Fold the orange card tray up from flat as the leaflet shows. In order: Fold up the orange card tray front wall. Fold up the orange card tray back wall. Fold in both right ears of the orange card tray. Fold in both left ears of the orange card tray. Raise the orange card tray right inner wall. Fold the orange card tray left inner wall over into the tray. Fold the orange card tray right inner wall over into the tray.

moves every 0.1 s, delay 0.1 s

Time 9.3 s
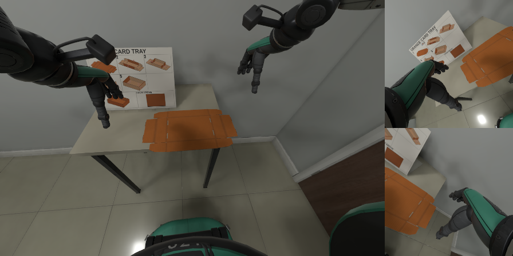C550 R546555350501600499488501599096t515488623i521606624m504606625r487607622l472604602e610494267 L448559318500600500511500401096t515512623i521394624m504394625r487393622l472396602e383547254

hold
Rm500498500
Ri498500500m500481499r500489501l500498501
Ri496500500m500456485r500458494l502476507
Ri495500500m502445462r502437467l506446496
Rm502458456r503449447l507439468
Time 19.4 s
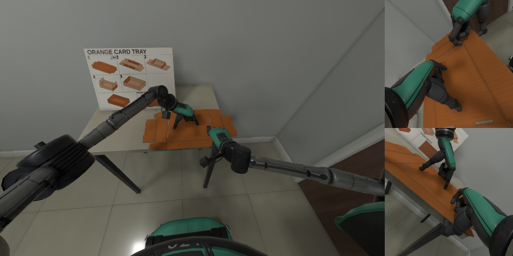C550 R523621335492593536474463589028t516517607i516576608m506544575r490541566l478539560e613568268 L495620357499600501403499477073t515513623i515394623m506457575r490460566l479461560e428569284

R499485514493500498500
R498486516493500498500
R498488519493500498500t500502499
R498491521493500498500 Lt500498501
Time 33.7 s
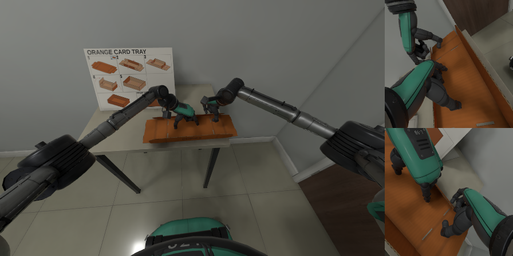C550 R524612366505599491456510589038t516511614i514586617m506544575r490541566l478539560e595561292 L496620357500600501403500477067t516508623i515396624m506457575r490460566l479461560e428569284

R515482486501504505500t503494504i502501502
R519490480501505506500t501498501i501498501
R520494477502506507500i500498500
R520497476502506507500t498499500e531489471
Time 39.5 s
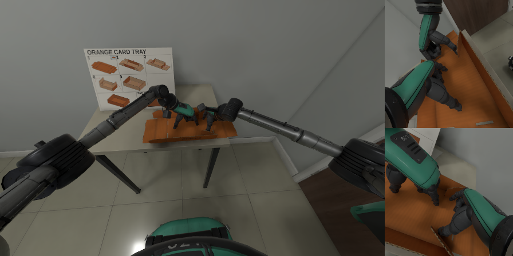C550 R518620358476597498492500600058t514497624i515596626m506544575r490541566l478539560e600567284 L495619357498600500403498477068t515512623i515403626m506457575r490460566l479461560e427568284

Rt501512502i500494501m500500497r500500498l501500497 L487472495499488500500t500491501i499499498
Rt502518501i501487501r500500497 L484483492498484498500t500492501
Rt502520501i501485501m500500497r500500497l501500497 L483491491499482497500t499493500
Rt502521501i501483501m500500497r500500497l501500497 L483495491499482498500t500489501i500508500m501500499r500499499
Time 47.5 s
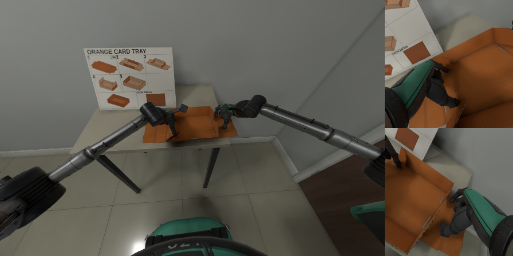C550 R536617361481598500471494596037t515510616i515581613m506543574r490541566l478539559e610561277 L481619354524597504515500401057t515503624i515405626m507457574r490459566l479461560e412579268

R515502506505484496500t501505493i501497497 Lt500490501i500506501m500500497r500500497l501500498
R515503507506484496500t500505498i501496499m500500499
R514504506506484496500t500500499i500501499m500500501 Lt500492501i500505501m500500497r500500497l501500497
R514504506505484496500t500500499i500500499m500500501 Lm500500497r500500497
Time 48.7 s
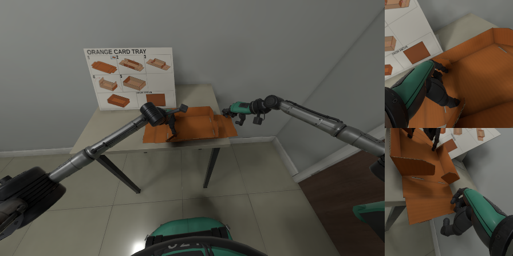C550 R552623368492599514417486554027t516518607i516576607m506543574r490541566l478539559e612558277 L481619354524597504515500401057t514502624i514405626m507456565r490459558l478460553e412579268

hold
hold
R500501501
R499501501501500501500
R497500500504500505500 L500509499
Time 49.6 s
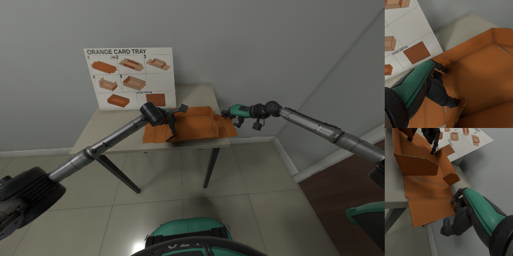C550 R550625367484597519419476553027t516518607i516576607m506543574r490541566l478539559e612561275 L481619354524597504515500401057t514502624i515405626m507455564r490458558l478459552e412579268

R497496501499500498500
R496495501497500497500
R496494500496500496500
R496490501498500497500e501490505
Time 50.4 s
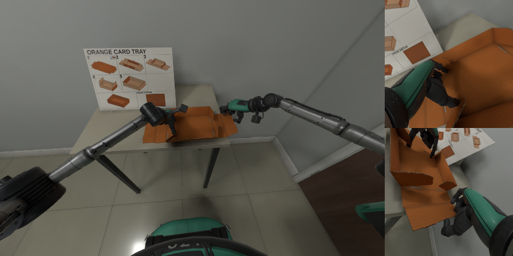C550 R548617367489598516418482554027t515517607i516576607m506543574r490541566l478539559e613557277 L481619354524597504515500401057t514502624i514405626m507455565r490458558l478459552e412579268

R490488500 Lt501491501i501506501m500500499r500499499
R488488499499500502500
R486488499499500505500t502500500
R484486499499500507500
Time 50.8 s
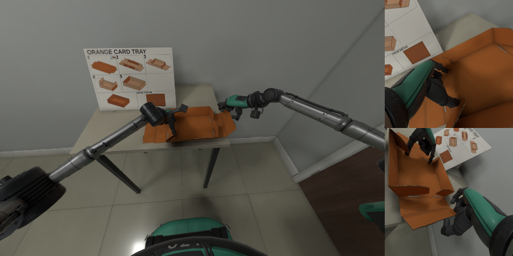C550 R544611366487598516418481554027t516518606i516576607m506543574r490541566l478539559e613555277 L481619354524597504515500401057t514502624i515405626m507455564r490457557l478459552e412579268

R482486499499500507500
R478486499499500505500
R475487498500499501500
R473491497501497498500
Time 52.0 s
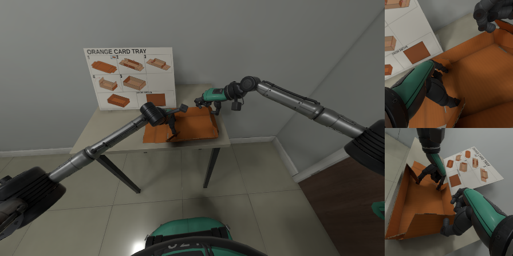C550 R518600362482597514408479532028t517517606i516576607m506543574r490541566l478539559e603556287 L481619354524597504515500401057t515502624i515405626m507455564r490457557l478459552e412579268

R514477500502488508500
R507487501501493505500
Rt499500500 Lt501493501i501505501m500500501r500500501
R500501501
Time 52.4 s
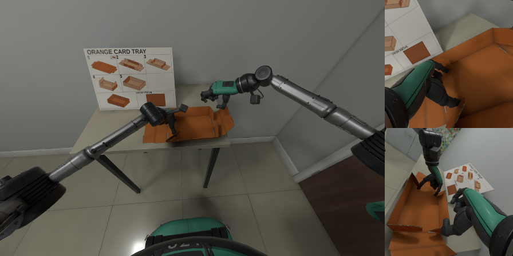C550 R522592361471595514407469518028t517517607i516576607m506543574r490541566l478539559e606556285 L481619354524597504515500401057t515502624i515405626m507455564r490457557l478459552e412579268

Li500505501
Ri500500501
Rt501498506i500505508m500500507
Rt504490514i502515516m499504525
Rt501480516i503524515m499528545
Rt497475510i507520509m500552542
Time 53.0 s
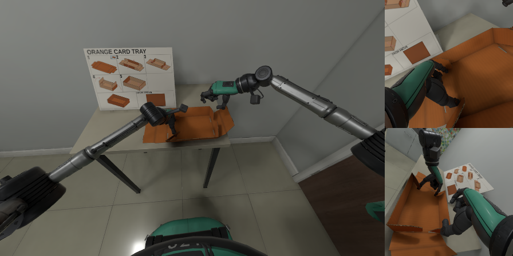C550 R522592361471595514407469519034t517514613i516583617m506543583r490541566l478539559e606556285 L481619354524597504515500401057t515502624i514405626m507455565r490457558l478459552e412579268

Rt498481503m501553524
Rt499490500i504504500m502537506
Rt499496499i502503499m501518500
hold
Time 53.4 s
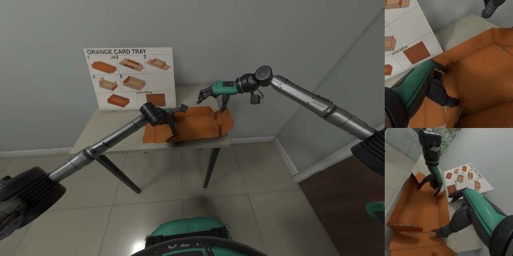C550 R522592361471595514407469519096t516489623i523604625m506599626r490541566l478539559e606556285 L481619354524597504515500401057t515502624i514405626m507455565r490457558l478459552e412579268

R499501500t499503501i500498501m500497500 Lt501491501i501506501
R496504493498505497500t500509502i500493501m500489500 Lt501489501i501509501m500500499r500500499
R493508485495511493500t500514501i500489500m500488500 Ll500499499
R491509480494513492500t500512500i500489500m500488500 Lm500500498r500500498
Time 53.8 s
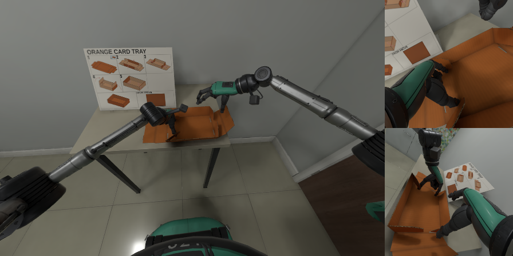C550 R521593360473595513407471522095t515491624i524601626m506601625r490541566l478539559e607556284 L481619354524597504515500401056t515502624i514405626m507455565r490457558l478459552e412579268

R490508479495513492500t500509500i500492500m500495500 L500509499i501507501
R490508479495514493500t500504500i500496500m500495500 Lt500492501i500505501
R491509480494514493500t500506500e502492501 Lt500493501i500504501
R491509480494514492500t500501500i500501500m500499500 Lt500494501i500503501m500500501r500500501l501501501
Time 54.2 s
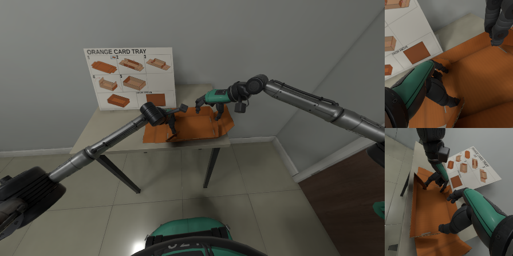C550 R518596350487599510411484542070t515504625i524589626m506590625r490541566l478539559e609552283 L481619354524597504515500401055t515501624i515406626m507455563r490457556l478458551e412579268

R490509480494514492500i500500499m500499500 Lt501493501i501504501m500500502
R490511480494514492500t500498500 Lt501490501i501508501m500500501
R491513482495514493500i500499500 Lt501486501i501512501
R493519487496511494500 Lt501485501i501513501m500500499r499500499l500499499
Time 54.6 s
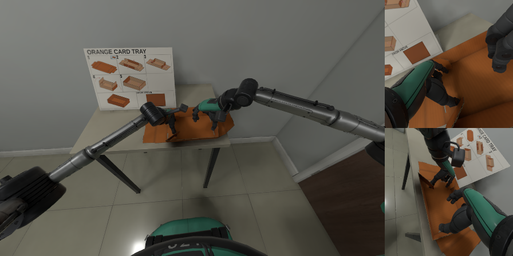C550 R514601341501600503421499561068t515506625i524588625m506588625r490541566l478539559e608551285 L481619354524597503515500401055t515500625i515406626m507455564r490458557l479459552e412579268

R496526493496508495500
R498530497497506496500 Lt500489501i500509501r500499499
R499531501498505497500 Lt500493500i500505500m500500499r500499499
R499523508 Lt500495500i500503500
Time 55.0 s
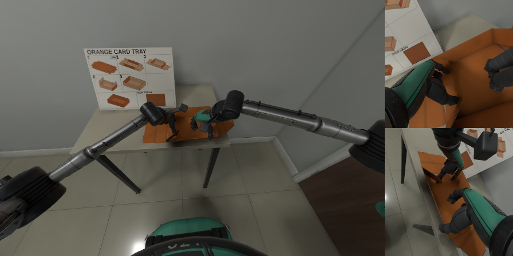C550 R513611336508600497430508571068t515505624i524588626m506588625r490541566l478539559e604556287 L481619354524597504515500401049t515496625i515410627m507455564r490457556l478458551e412579268

R499515514 Lt500496500i500502500
R499508512 Lt500498500i500501500
R499506506t500498500i500503500m500503500 Lt500499500i500499500m500500502r500501501l501501501
R500509502t500497500 Lt500501500i500498500m500500503r500501503l501501502
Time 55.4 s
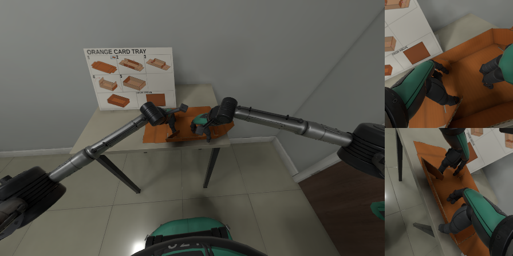C550 R512618340510599496432509573069t515505624i524588626m506588625r490541566l478539559e601559288 L481619354524597504515500401049t515497625i515409626m507455563r490457556l478458551e412579268

R500513501 Lt500502500m500501504r500501504l501501503
R501514501i500504500 Li500497499m500501504r500501504l500501503
Ri501506500 Lt500504500m500501504r500501503l500501503
Ri501507500 Li500497499m500500503r500501503l500501503
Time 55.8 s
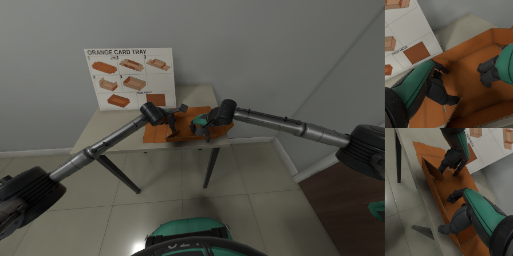C549 R511619341507600499432506573072t515502624i523586625m506591625r490541566l478539559e600560289 L481619355524597503515500401048t515495625i515408626m507456567r490458560l479460554e412579269

Ri501508500m500501500 Li500498500m500500503
Ri501509500 Lr500501502
Ri501510499 Lm500500502l501500501
Ri501511499m500501500 L496506500t500505500i500498500r500500501
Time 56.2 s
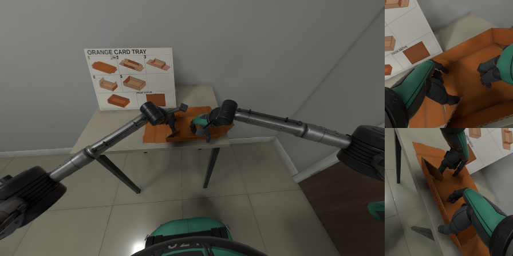C549 R511619341507600499432505573072t515501624i523586626m506591625r490541566l478539559e601560288 L481619355524597503515499401049t515496625i515407626m507457571r490460563l478461557e412579269

Ri501512499 L491501499t500507499i500497499m500500502r500500502l500500502
Rt499501500i501513499 L478498498t499507499i499497499m499500502r500500502
Ri502514499 L463496498t498505499i499499500r500500502l500500502
Ri501515499 L463494506500505500500t499500499i500505500m500500501
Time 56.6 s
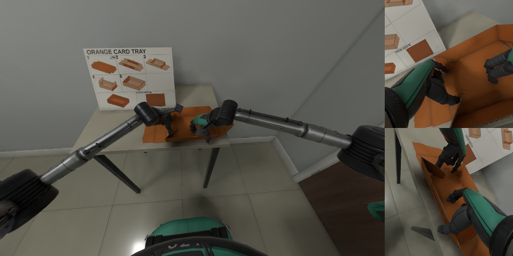C550 R511619341506600499432505573074t516501624i523589625m507592625r490541566l478539559e601560287 L475618353524597503515499401052t516497625i515404625m506457573r490460565l478461559e409578266

Rt499502500 L476494520499511502500i500505500
Rt500501500m500498500 L485494530497514503500
Ri502510499 L489494532497515503500t500497498i500503498e507483521
L490494531498515503500t500491500i501509501r500500499l500500499e509483521
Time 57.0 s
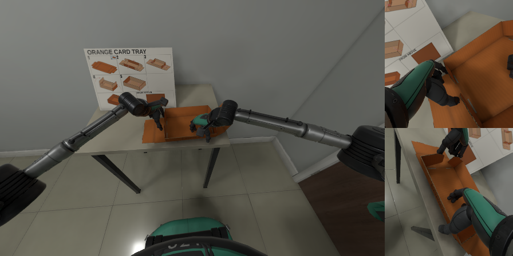C550 R511619341506600499432505573075t515503624i524594625m507592625r490541566l478539559e601560288 L465616361521598497499497400049t515497624i515409625m506457574r490460566l479461560e405573267

Ri501507499m499498501 L491494530499515503500t501478499i502522500m500500497r500500497l500500497
R501512499 L502496525500516503500t500500499i500500499m500500501r500501500l501500500
Ri501506499 L519497519501516502500t500497500i500503499m500500499r500500499l501500500
Ri501505499 L522498503502514501500t500494500i500506499m500500497r500499498l500500498
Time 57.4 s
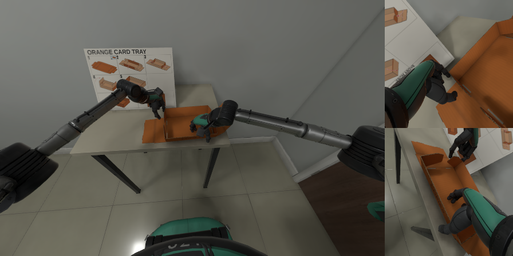C550 R512619341506600500432505573075t515503624i524594626m506591625r490541566l478539559e601560287 L464613372515599492475496403032t516486623i516420625m506457573r490460565l479461558e411567276

L512499484502511500500t499508499i499493498m500500501r500500501l500500501
Ri501504499 L495501482502510500500t499510498r500500502
L481502494502512500500i499486498l500500502
Ri501503499 L475504500503512501500i500494499
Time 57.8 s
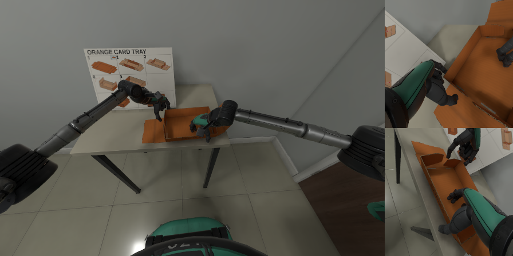C550 R512619341506600500432505573074t515503624i524594625m506591625r490541566l478539559e601560288 L467612367513599493458499409043t515493623i515413623m506457574r490460566l479461559e410568276

L477507494506510502500i500499500
Ri501503500m500501501 L480509488507509502500
Ri501503500 L480509486507508502500i501502500
Ri500502500 L480509486508508503500
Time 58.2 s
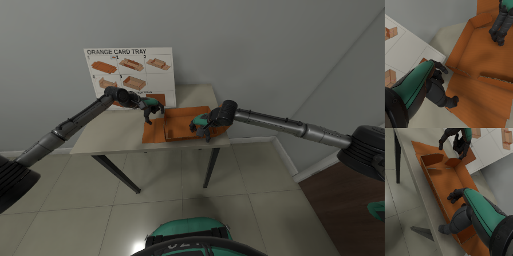C550 R511619341507600500432505573074t515503624i524594625m506590625r490541566l478539559e601560288 L457615364509600500445505417046t515495622i515410623m506457574r490460566l479461559e404568270

L480510487508508503500i500501500
Ri500501500 L480509487507508502500
Ri500500501m500502501 L480509487507509502500e482496480
L486513490506507502500t499500500
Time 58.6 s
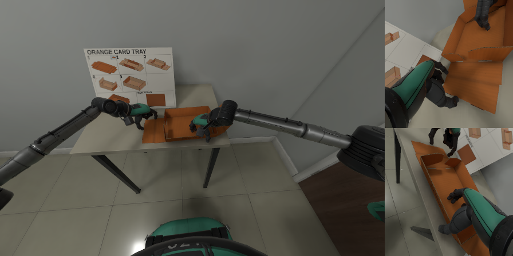C550 R511619341507600500432505573074t515503624i524593625m506590625r490541566l478539559e601560288 L448618358505599512435512425046t515495622i515411623m506457574r490460566l479461559e396569260

L494518496
Ri500499500 L497522499
Ri500497500 Lt498504501
L498521501t498505501
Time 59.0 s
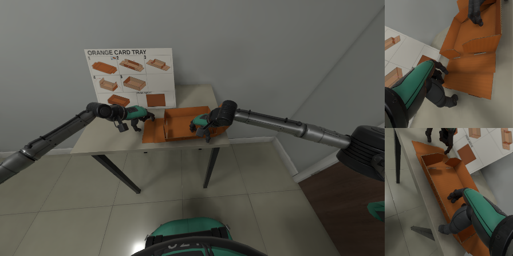C549 R511619342507600500432505573076t515503624i524595625m506592625r490541566l478539559e600560289 L445619357504599516432514428041t515491621i515412623m506457574r490460566l479461559e392569258

Ri500495501 Lt498507501
hold
Ri501494501 L499517500t498509503i500499502
L499505500t501508504
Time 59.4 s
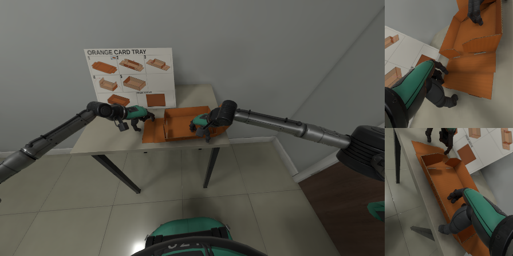C549 R511619342507600500432505573075t515503624i524595625m506592625r490541566l478539559e600560288 L445619357503599515432513428042t515491620i515411623m506457574r490460566l479461559e392568258

Ri500493501m501501502 L498495501t501504501i500503496
Ri500493501 L498495501t502497491i501510485
L500496501t500488483i501511484
Lt500489485i501505491
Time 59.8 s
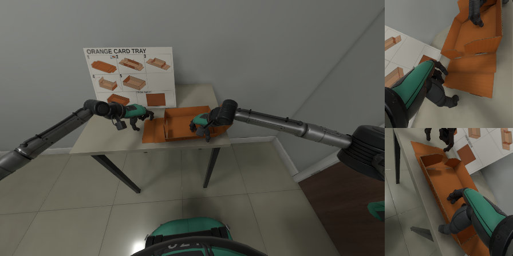C550 R512619341506600500432505573072t515503624i524592626m506589626r490541566l478539559e601560287 L445617355504599515431513429037t516490619i515419615m506457574r490460566l479461559e392567256

Rm500505501 Lt499498493i500503496
Lt500500499i500499500
Ri499494500m500505500 Lt500498500i501505498m500500499r500500499
Rm500506500 Lt500498499i500501500m500499500r500500501
Lt500498500i501504499m500500499r500500499
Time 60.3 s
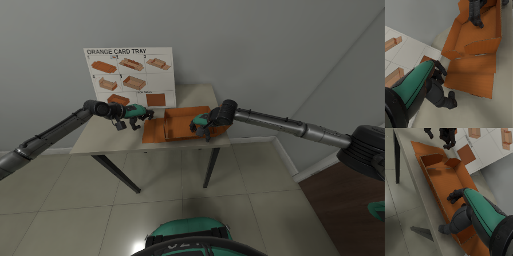C550 R511619341507600500432505573073t515503624i524592625m506589626r490541566l478539559e601560288 L445617356505599515431514429029t516484608i516423608m506457574r490460566l479461559e392567256

Rm500507501 Lt500500499i499499500m500500501r500500501
Ri499493501 Li500499500
L500504501
Ri499492501m501507501 L499516501500498500500i500499500
Rm501508501 L498525500500497500500
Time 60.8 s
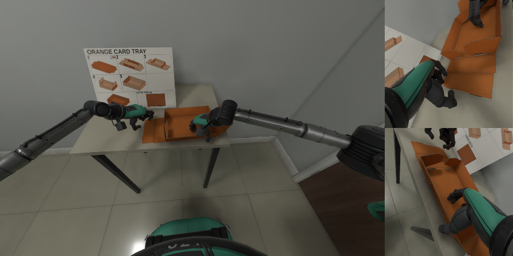C550 R511619341507600500432505573073t515503624i524593625m506590625r490541566l478539559e601560288 L445618356505599516432514428027t516482607i516424608m506457575r490460566l479461559e392568256

L499519500
Ri499491501 L499507501
Rm501508501
L500504501499500500500
Ri499490501m501509501
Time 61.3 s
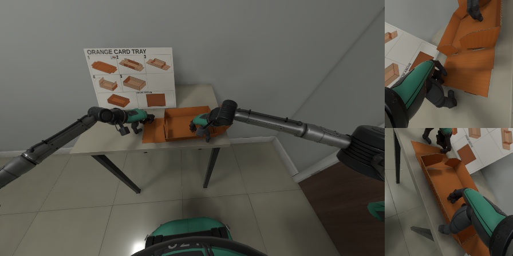C550 R511619342507600500432505573074t515503624i524593625m506590625r490541566l478539559e601560288 L445623356504599516433515427027t516482606i516424608m506457575r490460566l479461559e393570256

Lt501501500
Ri499490501 L501504501
L506503502
Ri499489501m500509500 L510501502
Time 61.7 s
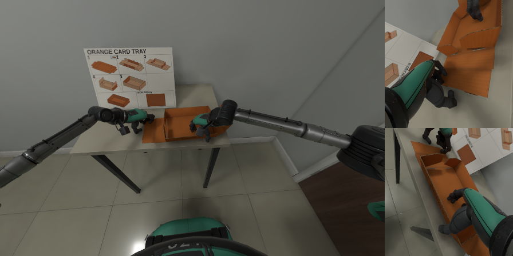C550 R511619342507600500432505573074t515503624i524592625m507591625r490541566l478539559e601560288 L445623356504599515434514427027t516482606i516424608m506457575r490460566l479461559e393570256

L509501502
L506501502
L506498501t502500500
Rt500502500i500495500 L506495501
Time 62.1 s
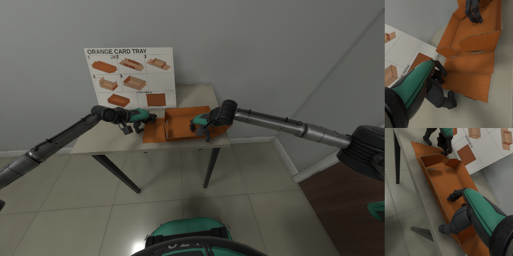C550 R511619342506600500432505573076t515503624i523591626m507597625r490541566l478539559e601560288 L448623356504599515433514427028t515484607i516424608m506457575r490460566l479461559e394570257

Rt501507500i500497500m500497500r500500499l501500499 L507489502t504499500
Rt501512500i501496500m500493500r500500497l501500497 L508485502
Rt501512500m500492500 L510484502t504498499
Ri501495500m500492500r500500497l501500497 L512486502
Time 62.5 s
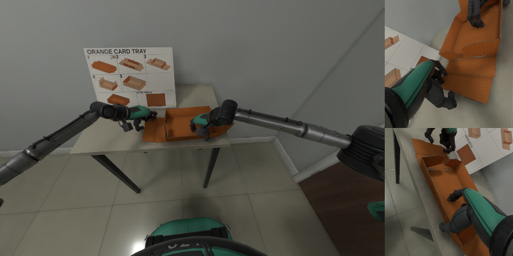C550 R512619342506600500432505573066t516511624i523589625m506595625r490541564l479539558e601560287 L449618356504599515433514427029t516484607i516424608m506457575r490460566l479461559e394569257

Rt500503500i501494500m500494500r500500497l501500498 L511487503t500499499
Rm500495500l500500498 L510489502t499500500
Rt499499500r500501498l500501498 L506494502t498500500
Rl500501500 L500499501
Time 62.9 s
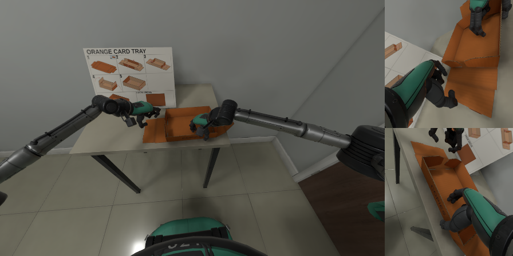C550 R511619342506600500432505573059t516515624i523589625m506589625r490540561l479539555e601560287 L454613356504599515433514427027t517482606i516424608m506457575r490460566l479461559e394568259

Rr500501501 L487504499
Rt500499500r500500502l500500502 L476510497
Rr500499502 L478521498
Rt500491500i501502501m500502500r500499502l500499502 L486526499
